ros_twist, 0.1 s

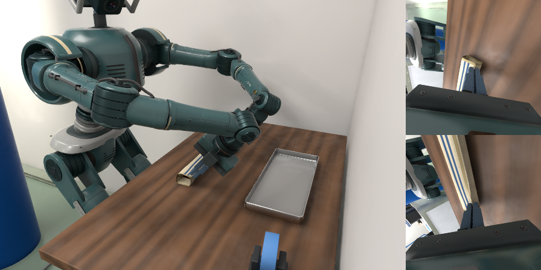R 425 -115 40, -63 -1 -77, 77 0 -63, 2. L 425 99 41, -64 -1 -77, 77 2 -64, 2. Base. Camera 757 -745 460, -41 82 -39, 90 44 0

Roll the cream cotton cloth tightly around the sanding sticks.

right_twist: {linear: {x: 0.000, y: 0.000, z: 0.000}, angular: {x: 0.00, y: 0.00, z: 0.00}}
right_gripper: {position: 0.000}
left_twist: {linear: {x: 0.000, y: 0.000, z: 0.000}, angular: {x: 0.00, y: 0.00, z: 0.00}}
left_gripper: {position: 0.000}
cmd_vel: {linear: {x: 0.000, y: 0.000}, angular: {z: 0.00}}
